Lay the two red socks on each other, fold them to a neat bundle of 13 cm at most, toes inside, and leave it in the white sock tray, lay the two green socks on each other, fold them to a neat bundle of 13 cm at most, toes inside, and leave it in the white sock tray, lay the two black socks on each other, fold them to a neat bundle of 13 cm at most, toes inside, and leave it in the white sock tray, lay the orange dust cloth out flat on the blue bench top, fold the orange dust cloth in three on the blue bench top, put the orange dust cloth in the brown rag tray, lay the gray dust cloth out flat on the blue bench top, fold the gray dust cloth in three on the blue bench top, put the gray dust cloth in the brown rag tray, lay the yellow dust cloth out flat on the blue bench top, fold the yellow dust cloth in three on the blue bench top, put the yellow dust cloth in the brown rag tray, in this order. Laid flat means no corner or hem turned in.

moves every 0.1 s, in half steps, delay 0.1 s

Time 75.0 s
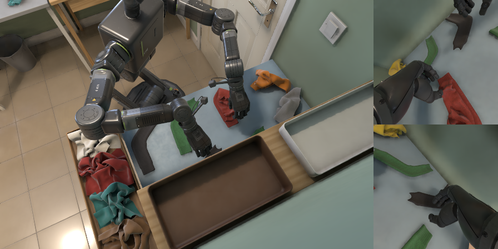C567 R508732328500600500566500425030t515524624i521570625m504569625r488570622l473572609e413677333 L547743370498600505462494592032t515476624i521430626m504429625r487429622l472427610e534703467

R490496497 L500532478e481496470
R492496497 L501526490e490498485
R494498499 L500526500500500500500e495508493
R496498502 L500526502
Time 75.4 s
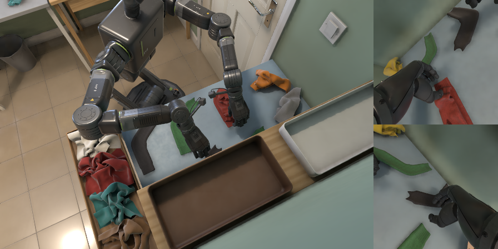C567 R507732327500600500566500425030t515524624i521570625m504569625r488570622l473572609e412677333 L547749365497600506459493591032t515476624i521430626m504429625r487429622l472427610e532702463

R496498502 L500524502
L500520502
R496496502 L498514502
L498510502
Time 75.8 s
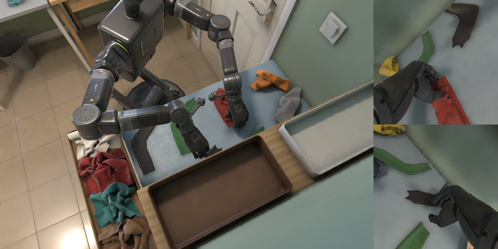C567 R506732327500600500566500425030t515524624i521570625m504569625r488570622l473572609e411677333 L547754365497600507459493591032t515476624i521430626m504429625r487429622l472427610e531705463

hold
R500498502
L500500504
Lt501500500
hold
Lt501494500i500505500m500505500r500506500l500504500
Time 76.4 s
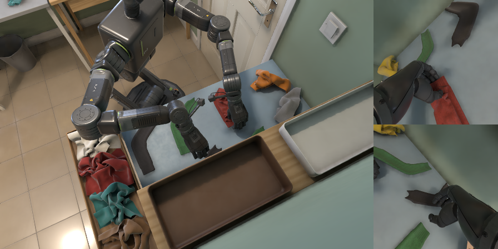C567 R506732327500600500566500425030t515524624i521570625m504569625r488570622l473572609e411677333 L547755365497600506459493591032t515477624i521430625m504429625r487429622l472427610e531706463

Lt500495500
Lt500495500i500506500m500505500r500506500l500504500
Lt500495500i500506500m500505500r500506500l500505500
Lt500495500i500506500m500505500r500506500l500506500
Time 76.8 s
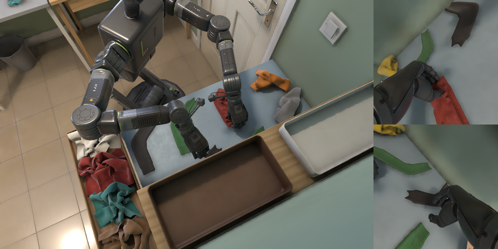C567 R506732327500600500566500425030t515524624i521570625m504569625r488570622l473572609e411677333 L547755365497600506459493591023t515473625i521435626m504434625r487435622l472431610e531706463

Lt500494500i500506500m500505500r500506500l500506500
L500500502t500494500i500506500m500505500r500506500l500506499
Lt500493500i500506500m500505500r500506500l500506500
Lt501493500i500506500m500505500r500506500l500506500
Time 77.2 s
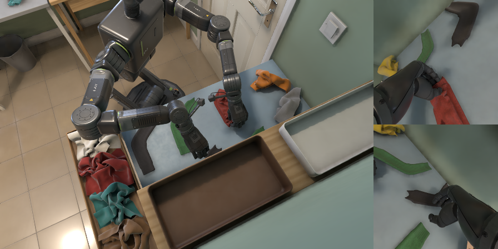C567 R506732327500600500566500425030t515524624i521570625m504569625r488570622l473572609e411677333 L547755365497600507459493591012t514469625i521442626m504441625r487443622l472439609e531706463

Lt501492499i500507499m500505500r500506499l500505500
Lt501492499i500507499m500505500r500506499l501506500
Lt500491499i500506499m500505500r500506500l501506500
Lt500497499i500505499m500506500l500506500
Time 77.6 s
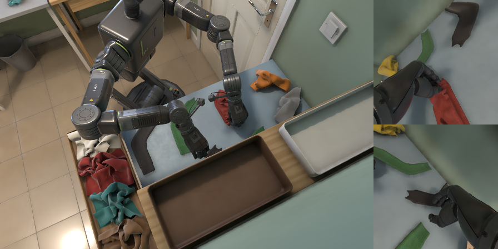C567 R506732327500600500566500425030t515524624i521570625m504569625r488570622l473572609e411677333 L547755365497600507459493591002t515465625i521448626m504446626r487450621l472446610e531706463

Lm500506500
L500502504t501488497i499506498m500503498
L497502508t502476492i498510496m501504496
L497500510t504465486i498516493m501506495
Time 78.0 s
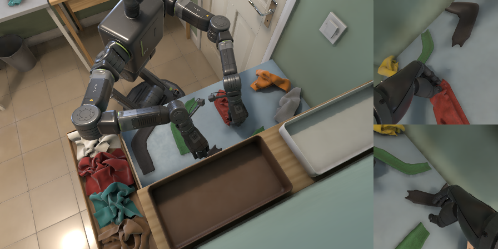C567 R506732327500600500566500425030t515524624i521570625m504569625r488570622l473572609e411677333 L547755365497600506459493591000t514464626i521450626m504449626r487453622l472451609e531705463

L497502510t504464484i498518492m501508496
L497502510
L497502510m501509496
L497502510m501509495
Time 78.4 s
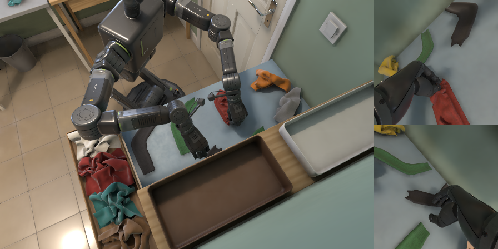C567 R506732327500600500566500425030t515524624i521570625m504569625r488570622l473572609e411677333 L546755366497600506459493591000t514462625i522449626m504448626r487453622l472451609e532706464

L497502510
L497502512
L497502512
hold
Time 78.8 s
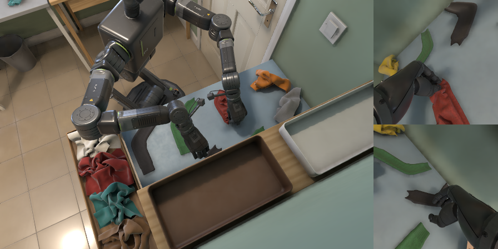C567 R506732327500600500566500425030t515524624i521570625m504569625r488570622l473572609e411677333 L546755367497600506459493591000t515462625i522449626m504448626r487453622l472451609e533706465

L497502506
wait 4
L499496506498500500500
L497488506
L497480508496500498500
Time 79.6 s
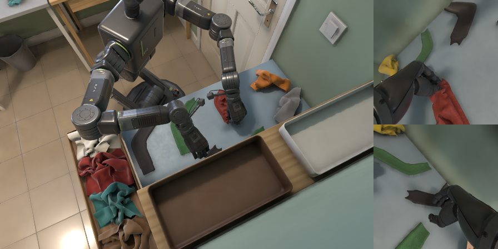C567 R506732327500600500566500425030t515524624i521570625m504569625r488570622l473572609e411677333 L546755368498600506459494591000t515462625i522449626m504448626r487453622l472451609e534706467

L495472510494502497500
L495470512492502497500
L497470514490502497500
L497474514490504497500
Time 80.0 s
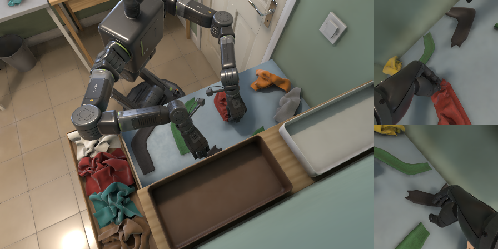C567 R506732327500600500566500425030t515524624i521570625m504569625r488570622l473572609e411677333 L545750369499600502460498592000t515461625i522449626m504448626r487453622l472451609e536704471

L496474516490506495500e514490524
L494476517490508495500
L494476519488508497500
L494480521488510497500
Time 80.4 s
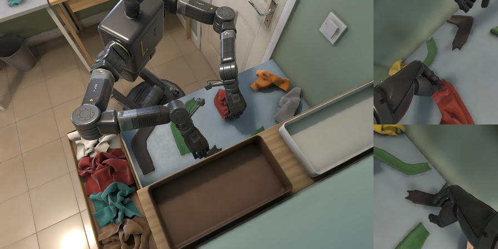C567 R506732327500600500566500425030t515524624i521570625m504569625r488570622l473572609e411677333 L545746371502600496463505593000t515461625i522449626m504448626r487453622l472451609e538703475

L494482521488510497500
L494484517490508497500
L497488514494506499500
hold
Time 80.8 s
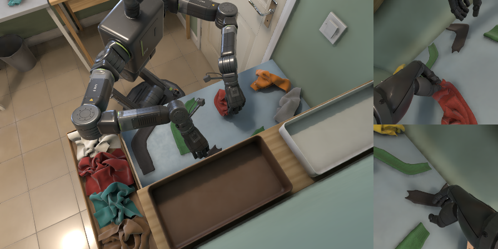C567 R506732327500600500566500425030t515524624i521570625m504569625r488570622l473572609e411677333 L544742374504599488469513594000t515461625i522449626m504448626r487453622l472451609e541704482

hold
L498498504
hold
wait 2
L497494510494504497500
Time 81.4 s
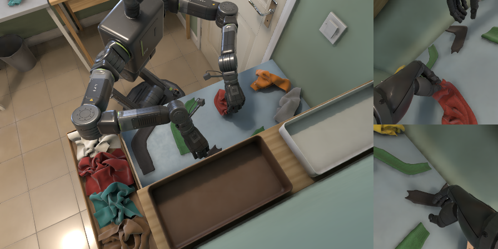C567 R506732327500600500566500425030t515524624i521570625m504569625r488570622l473572609e411677333 L543742375504599487471513595000t515461625i522449626m504448626r487453622l472451609e542704483

L494490517490506497500
L493486527486510497500
L492484533484514496500
L492486537484516496500
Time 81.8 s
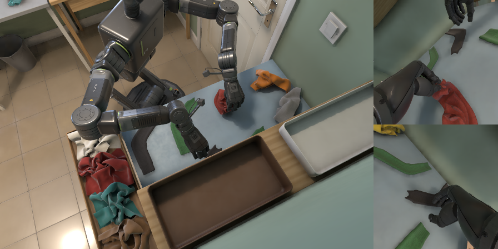C567 R506732327500600500566500425030t515524624i521570625m504569625r488570622l473572609e411677333 L543740378505598480476520595000t515461625i522449626m504448626r487453622l472451609e544706491

L492490537484516496500
L494496536484516498500
L496500536484516498500
L496504538484516498500e504516555
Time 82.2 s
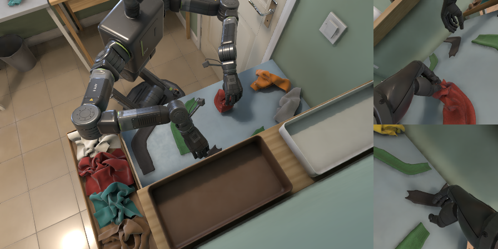C567 R506732327500600500566500425030t515524624i521570625m504569625r488570622l473572609e411677333 L541739385505595469487531594000t515461625i522449626m504448626r487453622l472451609e545710502

L498506538484516498500
L500510538484516500500
L500512536486516500500
L500514534488516501500
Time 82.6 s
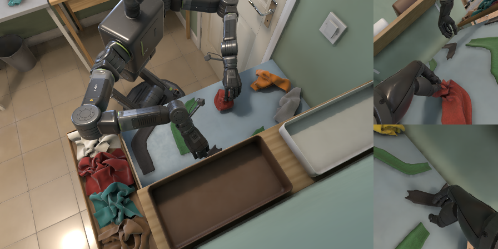C567 R506732327500600500566500425030t515524624i521570625m504569625r488570622l473572609e411678333 L541740391501591459497541591000t515461625i522449626m504448626r487453622l472451609e545713512

L501516532490514501500
L503518530492512501500
L501520528492512501500
L501520524494510499500
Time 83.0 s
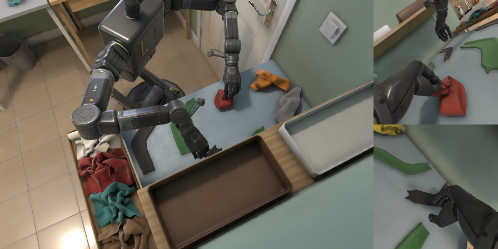C567 R506732327500600500566500425030t515524624i521570625m504569625r488570622l473572609e411678333 L541743396498588453505547588000t515461625i522449626m504448626r487453622l472451609e544715518

L502522522496508500500
L502516516498506500500
L501514512
L499506508
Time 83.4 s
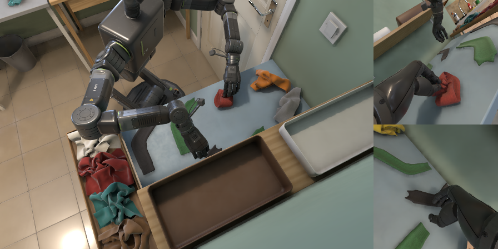C567 R506732327500600500566500425030t515524624i521570625m504569625r488570622l473572609e411678333 L542748400495587451510550586000t515461625i522449626m504448626r487453622l472451609e543720522

hold
hold
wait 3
L498500504
L495502506
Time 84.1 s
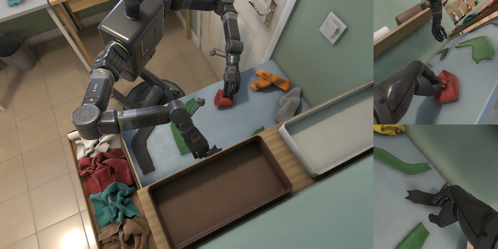C567 R506732327500600500566500425030t515524624i521570625m504569625r488570622l473572609e411678333 L542749401495587451510550586000t515461625i522449626m504448626r487453622l472451609e543720523

L495504508
L495504506
L495502506
L495502506
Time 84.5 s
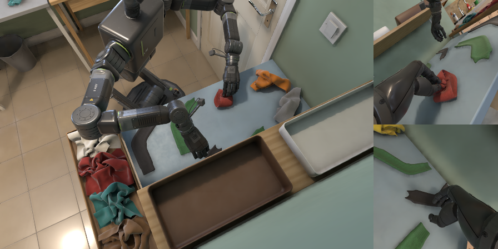C567 R506732327500600500566500425030t515524624i521570625m504569625r488570622l473572609e411678333 L541750402495587451510550586000t515461625i522449626m504448626r487453622l472451609e542720524

hold
L498500504
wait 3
Lt504471487i497517493m501507496r500498500l500499500
Lt502486494i498505497m500499498r500493500l498493501
Lt500503498i499492500m500490499r500485500l499486501
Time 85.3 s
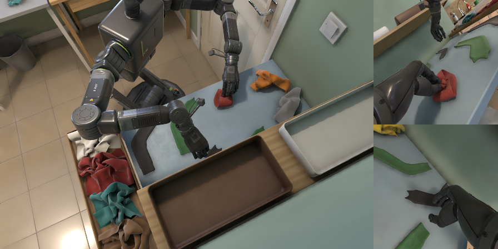C567 R506732327500600500566500425030t515524624i521570625m504569625r488570622l473572609e411678333 L541750402495587451510550586000t515461625i523449626m504448626r487453622l472451609e542720524

Lt499510499i497487499m500490499r499481502l501485500
Lt501513500i499485500m500489500r500488500
Li499491500m500494501l501495499
Lt500503501i500498500m500498501l500498499
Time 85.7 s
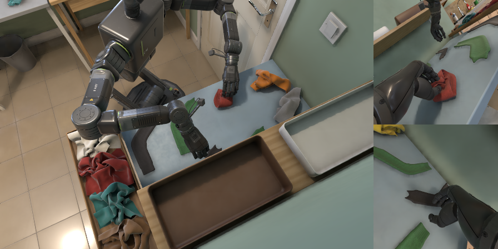C567 R506732327500600500566500425030t515524624i521570625m504569625r488570622l473572609e411678333 L541750402495587451510549586019t515470624i521435626m504436625r487435623l472435610e542720524

hold
Lt500499500i500502500
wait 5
L499494506
L499490510e501490506
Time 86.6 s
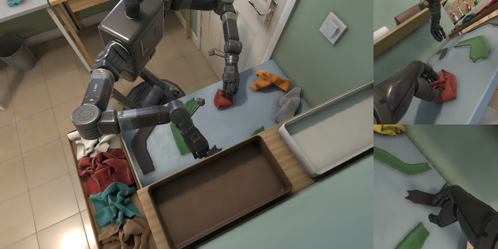C567 R506732327500600500566500425030t515524624i521570625m504569625r488570622l473572609e411678333 L541750402495587451510550586020t515471624i521436626m504435626r487435622l472434609e542720524

L500484514504500500500e503480506
L500480516508500499500
L500478516512500499500
L500474514514500498500
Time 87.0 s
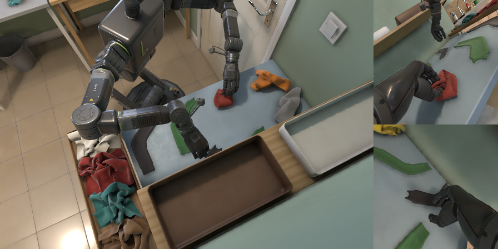C567 R506732327500600500566500425030t515524624i521570625m504569625r488570622l473572609e411677333 L541748404495588453510547588020t515471624i521436626m504435626r487435622l472434609e543717525

L501470512520498498500
L501466512525496497500
L499466510526494497500
L499468508528494497500
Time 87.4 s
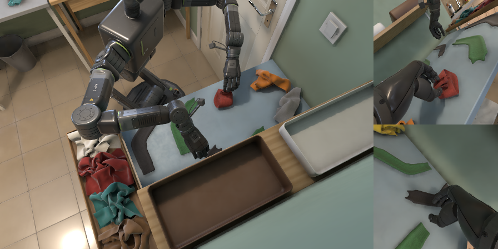C567 R506732327500600500566500425030t515524624i521570625m504569625r488570622l473572609e411677333 L541742407497594467509533594020t515471624i521436626m504436626r487435622l472434609e545708523

L500472504524496499500
L500478502520496498500
L500486502
hold
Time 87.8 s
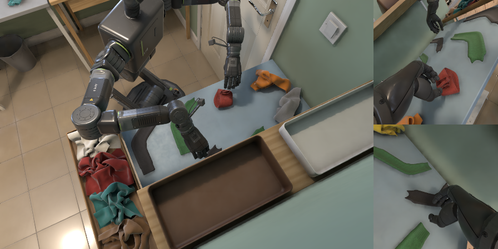C567 R506732327500600500566500425030t515524624i521570625m504569625r488570622l473572609e411677333 L541738408499598482506518598020t515471624i521436626m504436626r487435622l472434609e546701518

hold
hold
L495500487508502499500t500496500i500506500m500505500r500506500l500505500
L493504469516506500500
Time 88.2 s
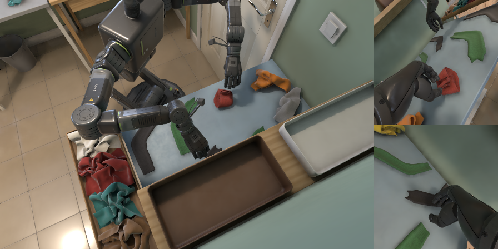C567 R506732327500600500566500425030t515524624i521570625m504569625r488570622l473572609e411677333 L542737408499599483506517598020t515471624i521436626m504436626r487435622l472434609e546701518

L491510451522508498500i500506500m500506500r500506500
L492514447522508498500t500496500i500507499m500506499r500506500l501505500e497478411
L493518455516504498500t500496500i500506499m500506499r500506500e494486425
L495522469508502497500t500496500i500506500m500505500r501506500l500504500
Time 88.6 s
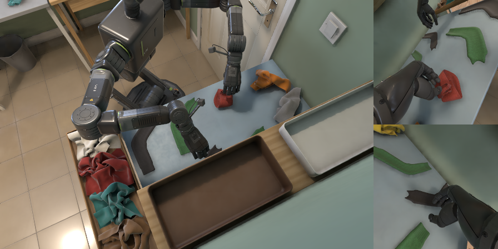C567 R506733326500600500566500425030t515524624i521570625m504569625r488570622l473572609e411677333 L540741398499600499512501599005t515465624i521445625m504444625r487444622l473441609e546697501

L496530483t500496500i500504500m500504500r501505500l500504500
L497536490t500496500m500504500l500504500
L497534492500500500500t500496500i500503500m500504500r500503499l500505500
L498528496t500495500i500505499m500505500r500505499l500505500
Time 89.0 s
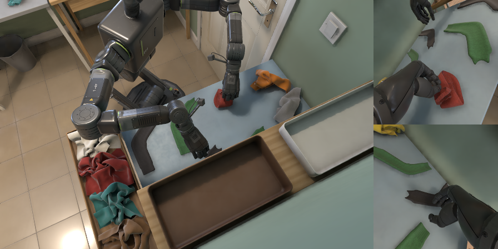C567 R506732327500600500566500425030t515524624i521570625m504569625r488570622l473572609e411677333 L539746395500600500512500599000t515461624i521449625m504449625r488449622l472445609e545700497

L499516506t500495500m500504500l500505500
L500508514t500494500
L502504522t500493499
L503502528t500491498m500502499
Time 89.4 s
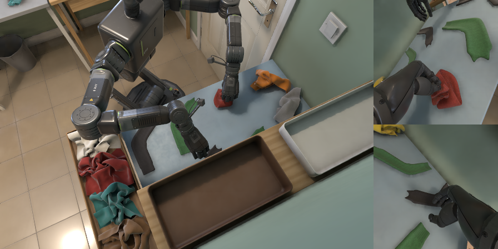C567 R506732327500600500566500425030t515524624i521570625m504569625r488570622l473572609e411677333 L540750396500600500512500599000t515460626i521450626m504452626r488453621l472451609e545702497

L503502530t502481492i499510496m500505497
L503502530t503471487i498516493m501508496
L501502528t504469484i498519491m501509495
L501502528
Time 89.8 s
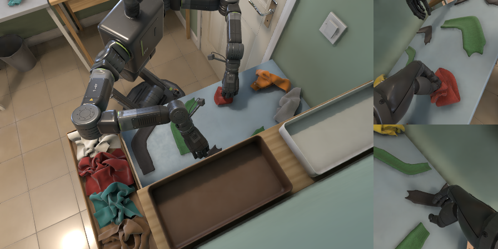C567 R506732327500600500566500425030t515524624i521570625m504569625r488570622l473572609e411677333 L540751402500600500512500599000t514455624i522450626m505453625r488453621l472451609e546703503

L501502526e502496522
L503502526
L501500524
L502498522
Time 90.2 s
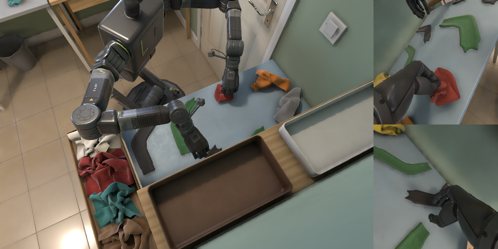C567 R506732327500600500566500425030t515524624i521570625m504569625r488570622l473572609e411677333 L541752407500600500512500599000t514454624i520448626m504453625r488453621l472451609e546702509

L500490516
L500480514
L501470510
L499466508
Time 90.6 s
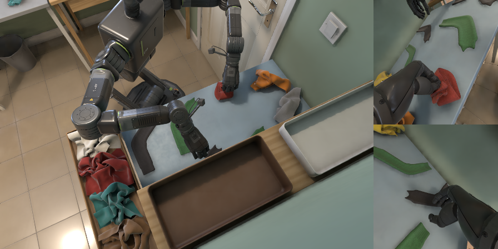C567 R506732327500600500566500425030t515524624i521570625m504569625r488570622l473572609e411677333 L541749409500600500512500599000t514454624i520448626m504453625r488453621l472451609e546701511

L499466506
L500472504
L500484504
hold
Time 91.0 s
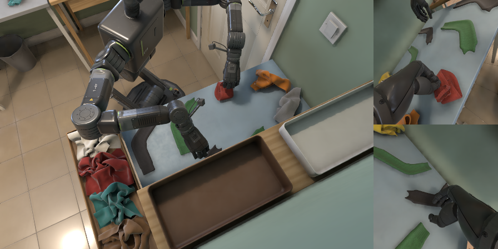C567 R506732327500600500566500425030t515524624i521570625m504569625r488570622l473572609e411677333 L541744410500600500512500599000t514454624i520448626m504453625r488453621l472451609e546699511

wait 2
Lt501503501i501501499m500497500r500496500l500497500
Ll500496500
L498496502500498500500t501503501i501501500m499496501r499495501l500496501
L498494498500492500500t499517503i501486503m499484504r499487504l497488503
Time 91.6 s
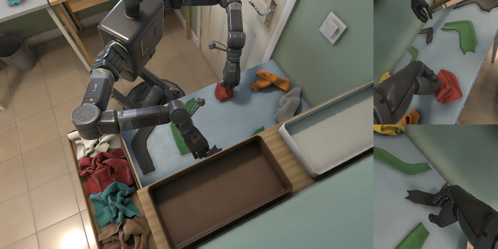C567 R506732327500600500566500425030t515524624i521570625m504569625r488570622l473572609e411677333 L541744410500600500512500599000t515457624i521447626m504451625r488451621l472449609e546699512

L496490496500484500500t499539502i502465502m499465504r499464505l495466501
L497486494498474500500t500549499i500451498m500448499r499453501l499458496
L497482492498468500500t501540496i499460496r501462498l503461490e499474490
L495482489500466500500l504480492
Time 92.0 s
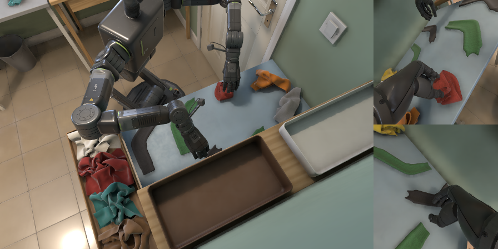C567 R506732327500600500566500425030t515524624i521570625m504569625r488570622l473572609e411677333 L541742409500600500499500600073t514497627i523410628m503408629r486410626l468410609e546696511

L495484489500464500500i499491497m501492498r501489497l503492496
L495486489500464500500l500496498
L497486492500464500500l500496498
L497488492500464500500
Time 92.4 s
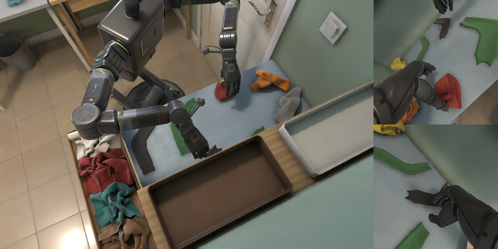C567 R506732327500600500566500425030t515524624i521570625m504569625r488570622l473572609e411677333 L540739406500600500475500597096t515512623i521395624m504394626r487394622l472397603e546692507

L497490492500464500500
L497490490500464498500
L497492490500464498500
L497494492500466500500e495484469
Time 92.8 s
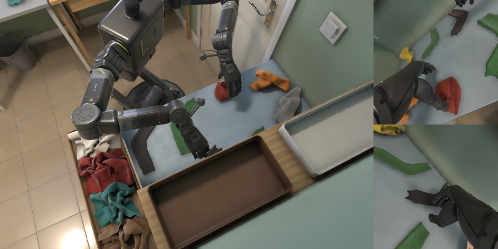C567 R506732327500600500566500425030t515524624i521570625m504569625r488570622l473572609e411677333 L540738404500600500454500589096t515512623i521394624m504394626r487394622l472396602e546690504

L497496492498466500500e495484471
L499498492498464500500
L497500494500464500500
L497498492500464500500
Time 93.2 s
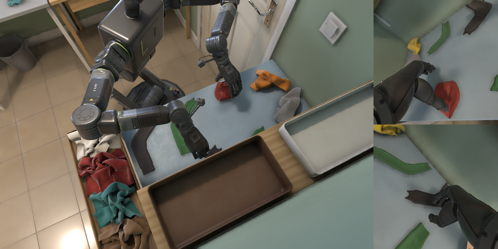C567 R506732327500600500566500425030t515524624i521570625m504569625r488570622l473572609e411677333 L539737402500600499432500573096t515512623i521394624m504394626r487394622l472396602e544687496

L497498492500466500500
L499498492500466500500
L499500492500464500500
L499500492500464500500
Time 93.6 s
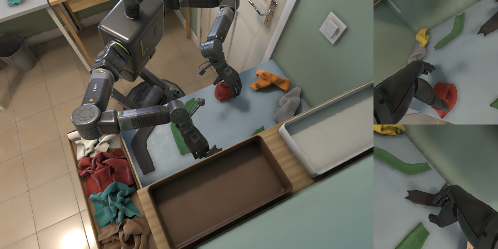C567 R506732327500600500566500425030t515524624i521570625m504569625r488570622l473572609e411677333 L539738400500600500418500557096t515512623i521394624m504394626r487394622l472396602e543687490

L497502494500464498500e486494458
L497504494500466498500
L499504494500466500500
L499504494500468500500
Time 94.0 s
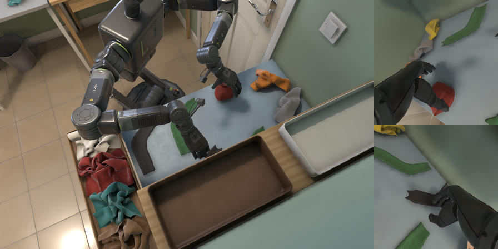C567 R506732327500600500566500425030t515524624i521570625m504569625r488570622l473572609e411677333 L539738398501600500405501532096t515512623i521394624m504394626r487394622l472396602e540686481

L499504494500470500500
L498504496500478500500
L500502498500484500500
hold
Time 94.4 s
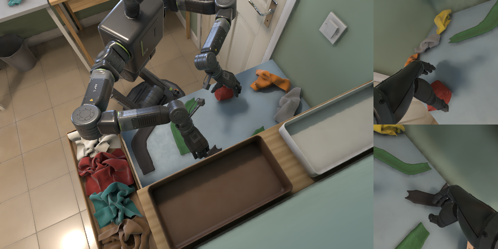C567 R506732327500600500566500425030t515524624i521570625m504569625r488570622l473572609e411677333 L539740396500600500401500515096t515512623i521394624m504394626r487394622l472396602e538687476

hold
hold
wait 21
L498502516500498500500
L497504530500496500500e506496515
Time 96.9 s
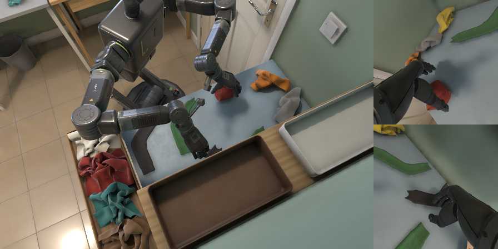C567 R506732327500600500566500425030t515524624i521570625m504569625r488570622l473572609e411677333 L539740396500600500401500512096t515512623i521394624m504394626r487394622l472396602e538687475

L498510542500494500500
L497512544500492500500
L498516536
L497520524500496500500
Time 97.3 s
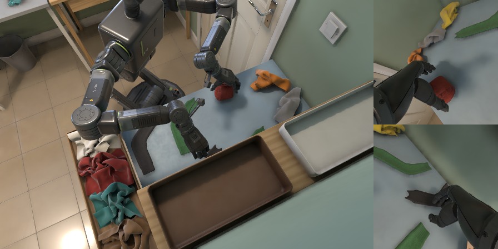C567 R506732327500600500566500425030t515524624i521570625m504569625r488570622l473572609e411677333 L539742403500600500400500508096t515512623i521394624m504394626r487394622l472396602e540687480

L499524514
L499526508
L499526506
L500528504
